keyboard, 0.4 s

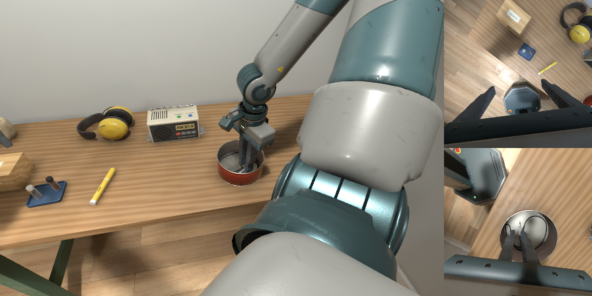R 72 495 434, 0 100 0, -54 0 84, 18. L -441 277 244, 0 100 0, 56 0 83, 128. Camera 536, 0 70 71, 100 0 0

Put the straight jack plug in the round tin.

R> d2 r80 w13 z30
